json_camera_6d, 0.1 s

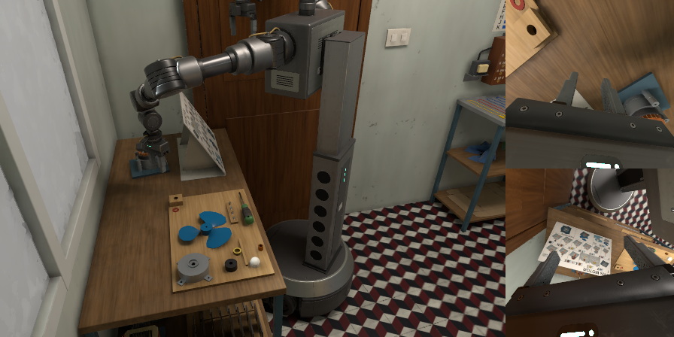R -39 -559 1520, 3 86 52, 70 35 -62, 110. L -372 -4 1441, 2 86 52, -84 -27 47, 40. Base. Camera 842, -2 -86 -52
{"right": {"position": [-0.039, -0.559, 1.520], "rotation": [0.712, -0.378, 0.592, 0.702, 0.351, -0.619], "gripper": 0.110}, "left": {"position": [-0.372, -0.004, 1.441], "rotation": [-0.542, 0.442, -0.715, -0.840, -0.266, 0.472], "gripper": 0.040}, "base": [0.000, 0.000, 0.000]}

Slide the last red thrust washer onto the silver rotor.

{"right": {"position": [-0.039, -0.558, 1.520], "rotation": [0.711, -0.379, 0.592, 0.702, 0.351, -0.619], "gripper": 0.110}, "left": {"position": [-0.346, 0.042, 1.414], "rotation": [-0.398, 0.479, -0.782, -0.917, -0.191, 0.350], "gripper": 0.040}, "base": [0.000, 0.000, 0.000]}
